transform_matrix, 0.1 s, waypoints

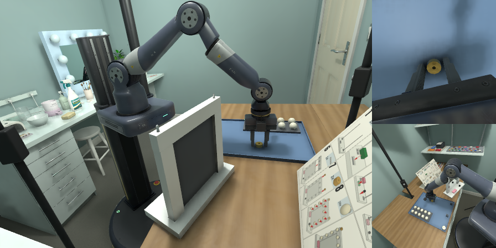R 563 238 19, 0 1 -100, 87 49 1, 39. Base. Camera 843 -413 454, -66 62 -43, 72 68 -12
matrix: -0.492 0.870 0.004 0.563 0.870 0.492 0.006 0.238 0.003 0.007 -1.000 0.019; gripper: 0.039
base: 0.000 0.000 0.000

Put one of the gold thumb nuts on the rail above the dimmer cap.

matrix: -0.498 0.867 0.005 0.563 0.867 0.498 -0.004 0.238 -0.006 0.003 -1.000 0.020; gripper: 0.000
base: 0.000 0.000 0.001
